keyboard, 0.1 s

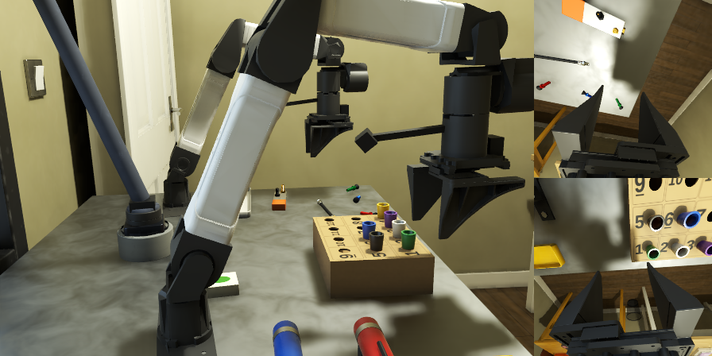R 215 222 634, 0 100 -1, -15 1 99, 75. L 103 227 1211, -1 100 -2, -9 2 100, 61. Camera 340, -1 24 97, 100 3 0

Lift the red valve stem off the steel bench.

L> d12 r1 s15 k1 e6 l2 x14
